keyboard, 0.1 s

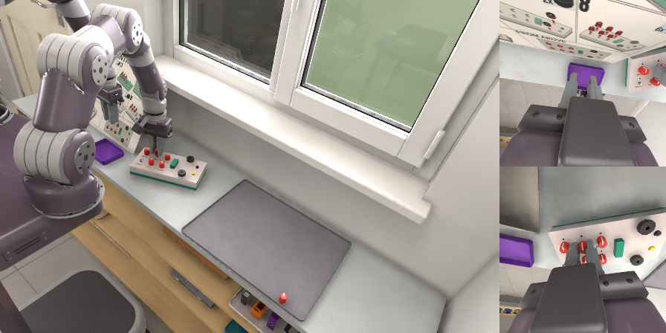R -222 698 895, 0 100 -1, 98 0 -20, 16. L -392 646 981, 0 100 0, 79 0 -61, 22. Base. Camera 1507, 8 63 77, 99 -13 0

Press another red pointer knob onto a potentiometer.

R> f2 x16
